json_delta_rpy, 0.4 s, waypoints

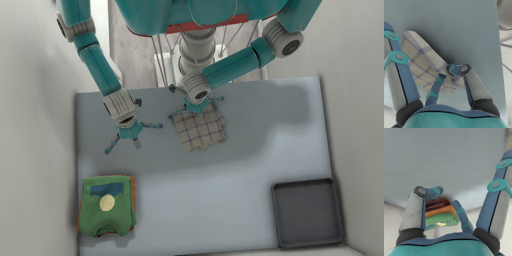R 358 -274 881, 41 0 -91, 86 34 39, 30, tips 0 -21 123, 99 0 106, 0 22 123, -99 0 106. L 272 -49 829, 14 0 -99, -97 -20 -14, 1, tips 0 5 122, 99 0 106, 0 -9 123, -98 0 107. Base. Camera 482 -100 1932, -13 2 -99, 16 99 0

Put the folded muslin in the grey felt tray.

{"right": {"position": {"x": 0.1, "y": 0.0, "z": 0.0}, "thumb": {"thumb_x": 0.0, "thumb_y": 0.2, "thumb_z": 0.0}, "index": {"index_x": 0.8, "index_y": 0.0, "index_z": -0.8}, "middle": {"middle_x": 0.0, "middle_y": -0.5, "middle_z": 0.0}, "ring": {"ring_x": 0.1, "ring_y": 0.0, "ring_z": 0.1}}, "left": {"position": {"x": 94.1, "y": 28.2, "z": 129.5}, "rotation": {"roll": 6.8, "pitch": -23.7, "yaw": -1.4}, "thumb": {"thumb_x": 0.0, "thumb_y": -3.4, "thumb_z": -1.8}, "index": {"index_x": 0.6, "index_y": 0.0, "index_z": -0.7}, "middle": {"middle_x": 0.0, "middle_y": 6.8, "middle_z": -3.4}, "ring": {"ring_x": -0.1, "ring_y": 0.0, "ring_z": -0.1}}}
